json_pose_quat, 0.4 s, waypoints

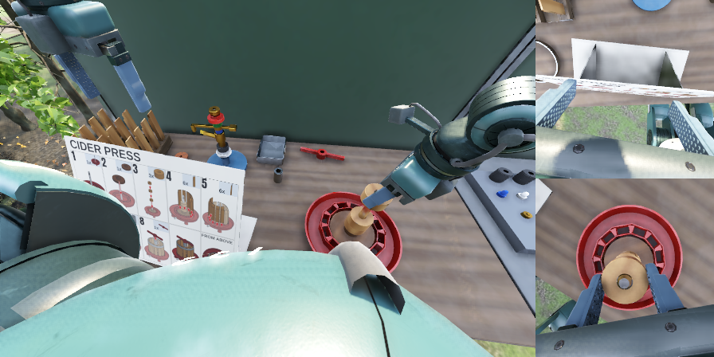R 390 -94 218, 13 23 -96, 88 -47 1, 49. L 302 391 368, 0 0 -100, 0 -100 0, 110. Base. Head 22 50. Camera 100 28 536, 59 24 -77, 37 -93 0
{"right": {"position": [0.390, -0.094, 0.218], "rotation": [0.065, -0.849, -0.512, -0.115], "gripper": 0.049}, "left": {"position": [0.302, 0.391, 0.368], "rotation": [0.000, -1.000, -0.001, -0.001], "gripper": 0.110}, "base": [0.000, 0.000, 0.000], "head": [0.379, 0.880]}

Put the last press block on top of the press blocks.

{"right": {"position": [0.390, -0.094, 0.165], "rotation": [0.066, -0.848, -0.512, -0.116], "gripper": 0.039}, "head": [0.378, 0.878]}
